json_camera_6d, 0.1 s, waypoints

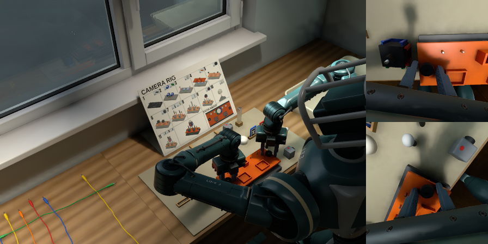R 338 121 1539, 5 76 65, 98 9 -18, 38. L 167 214 1446, 5 75 66, 92 -29 26, 38. Base. Camera 1188, -5 -75 -65
{"right": {"position": [0.338, 0.121, 1.539], "rotation": [0.199, -0.648, 0.735, 0.979, 0.091, -0.185], "gripper": 0.038}, "left": {"position": [0.167, 0.214, 1.446], "rotation": [-0.389, -0.589, 0.708, 0.920, -0.292, 0.263], "gripper": 0.038}, "base": [0.000, 0.000, 0.000]}

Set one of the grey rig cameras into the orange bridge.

{"right": {"position": [0.336, 0.108, 1.529], "rotation": [0.184, -0.650, 0.737, 0.981, 0.081, -0.174], "gripper": 0.038}, "left": {"position": [0.164, 0.201, 1.433], "rotation": [-0.403, -0.585, 0.704, 0.914, -0.301, 0.273], "gripper": 0.038}, "base": [0.000, 0.000, 0.000]}
